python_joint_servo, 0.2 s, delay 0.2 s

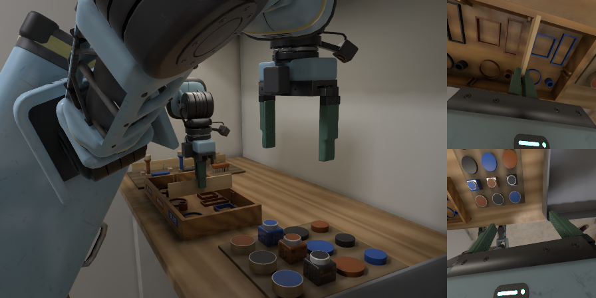R joints 50 114 7 129 124 -96 38, 313 -389 261, 0 0 -100, 0 -100 0, 110. L joints 133 21 -99 121 -83 81 91, 375 40 90, 0 0 -100, -12 -99 0, 5. Torso joints 352. Base. Camera -34 -759 358, 51 84 -19, 85 -52 -4
right.servo_j([0.870, 1.982, 0.126, 2.244, 2.173, -1.672, 0.662])
right.gripper.move(0.110)
left.servo_j([2.316, 0.371, -1.722, 2.108, -1.443, 1.409, 1.591])
left.gripper.move(0.005)
torso.move(0.352)
base.move(0.000, 0.000, 0.000)

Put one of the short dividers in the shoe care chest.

left.servo_j([2.311, 0.373, -1.727, 2.103, -1.449, 1.407, 1.584])
left.gripper.move(0.000)
